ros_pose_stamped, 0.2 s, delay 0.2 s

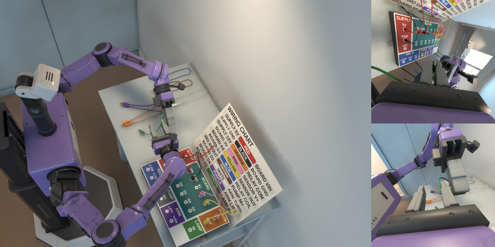R 458 -95 254, -5 99 -11, 100 5 -5, 40. L 515 -96 251, 1 -82 -57, 10 -57 82, 11. Base. Camera 256 -811 1454, 22 49 -84, 95 -32 6
right_pose: {position: {x: 0.4580, y: -0.0947, z: 0.2538}, orientation: {x: -0.525, y: -0.527, z: -0.449, w: 0.495}}
right_gripper: {position: 0.0396}
left_pose: {position: {x: 0.5150, y: -0.0963, z: 0.2513}, orientation: {x: 0.885, y: 0.044, z: -0.019, w: 0.464}}
left_gripper: {position: 0.0113}
base: {forward: 0.0000, left: 0.0000, turn_left: 0.000}

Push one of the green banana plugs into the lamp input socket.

right_pose: {position: {x: 0.4574, y: -0.0944, z: 0.2536}, orientation: {x: -0.530, y: -0.533, z: -0.444, w: 0.487}}
right_gripper: {position: 0.0398}
left_pose: {position: {x: 0.5144, y: -0.0960, z: 0.2513}, orientation: {x: 0.885, y: 0.043, z: -0.018, w: 0.463}}
left_gripper: {position: 0.0004}
base: {forward: -0.0001, left: 0.0000, turn_left: 0.000}
